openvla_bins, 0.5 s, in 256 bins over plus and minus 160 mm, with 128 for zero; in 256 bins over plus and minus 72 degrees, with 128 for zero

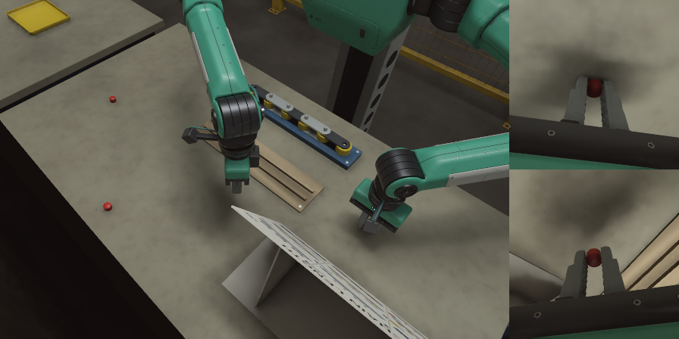R -40 32 795, -4 61 80, -5 -80 60, 17. L 258 131 820, -3 60 80, -73 -56 39, 17. Base. Camera 742, 2 -60 -80

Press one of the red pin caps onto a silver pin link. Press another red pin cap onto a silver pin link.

169 51 170 129 110 104 19 128 128 128 128 128 128 19 128 128 128
